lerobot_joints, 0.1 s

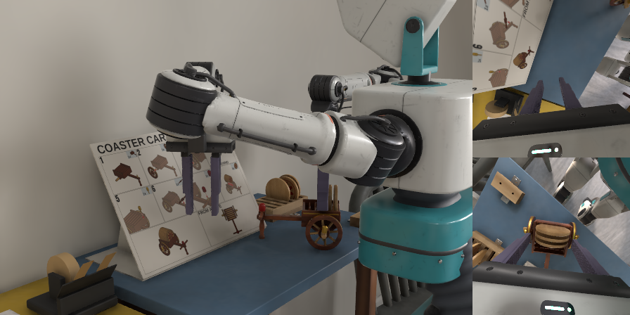R joints 99 31 -87 125 -79 92 -117, 321 -83 106, 0 0 -100, -52 86 0, 104. L joints 119 56 -106 115 -72 91 -3, 400 250 148, 0 0 -100, -86 -51 0, 40. Torso joints 283. Camera -361 1077 492, 62 -76 -21, -78 -63 -1
{"right_j1.pos": 98.8, "right_j2.pos": 30.9, "right_j3.pos": -86.7, "right_j4.pos": 124.5, "right_j5.pos": -79.4, "right_j6.pos": 92.2, "right_j7.pos": -117.0, "right_grip.pos": 81, "left_j1.pos": 119.3, "left_j2.pos": 56.4, "left_j3.pos": -106.2, "left_j4.pos": 114.6, "left_j5.pos": -72.1, "left_j6.pos": 91.1, "left_j7.pos": -3.4, "left_grip.pos": 31, "t1.pos": 282.5}

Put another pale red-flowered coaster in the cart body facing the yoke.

{"right_j1.pos": 100.5, "right_j2.pos": 30.9, "right_j3.pos": -84.9, "right_j4.pos": 123.7, "right_j5.pos": -76.7, "right_j6.pos": 93.8, "right_j7.pos": -117.2, "right_grip.pos": 81, "left_j1.pos": 119.3, "left_j2.pos": 56.5, "left_j3.pos": -106.2, "left_j4.pos": 114.6, "left_j5.pos": -72.1, "left_j6.pos": 91.1, "left_j7.pos": -3.4, "left_grip.pos": 31, "t1.pos": 282.6}
